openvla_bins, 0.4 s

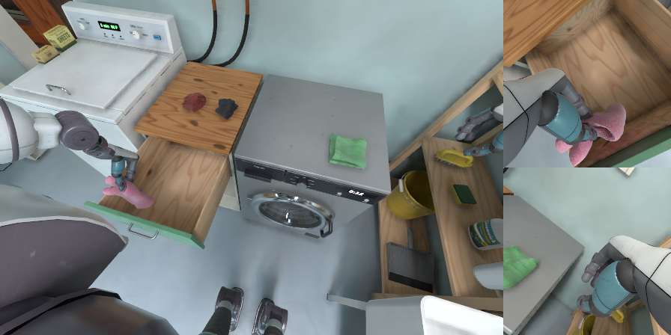R 583 -67 525, 2 38 93, 12 -92 37, 27, tips 21 34 153, 30 82 154, 6 82 154. L -460 55 723, -16 88 44, -25 40 -88, 5, tips 20 -35 156, 30 -60 154, 6 -62 155. Base. Head 17 58. Camera 1493, 0 -52 -85

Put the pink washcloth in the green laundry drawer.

128 128 128 128 128 128 57 128 128 128 128 128 128 128 128 128 127 143 142 127 128 128 0 128 128 128 128 128 128 128 128 128 128 128 128 128 128
